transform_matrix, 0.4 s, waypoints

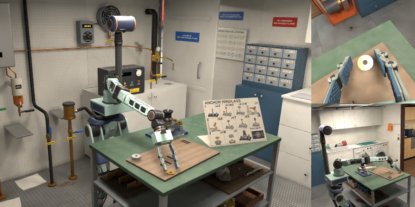R 885 -209 913, 64 -16 -75, -25 -97 0, 57. Base. Camera 1873 -1194 1640, -72 64 -28, 66 75 3
matrix: 0.732 -0.246 0.636 0.885 -0.186 -0.969 -0.161 -0.209 0.656 0.000 -0.755 0.913; gripper: 0.057
base: 0.000 0.000 0.000

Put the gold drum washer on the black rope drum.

matrix: 0.732 -0.247 0.635 0.886 -0.185 -0.969 -0.163 -0.208 0.656 0.002 -0.755 0.895
